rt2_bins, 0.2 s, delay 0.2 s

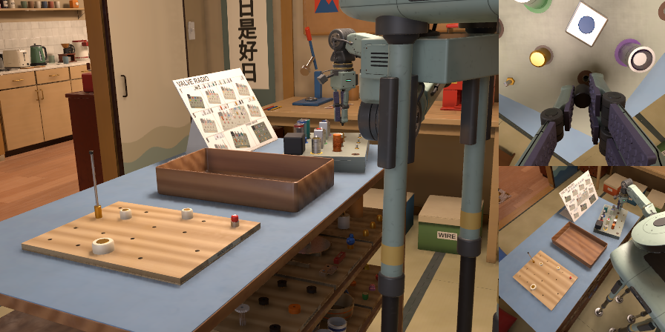R 693 -356 120, -1 1 -100, 92 -38 -1, 14. Base. Camera -558 1004 439, 77 -59 -25, -62 -78 -4

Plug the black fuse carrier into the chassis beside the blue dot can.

0 128 128 127 128 128 128 255 128 128 128
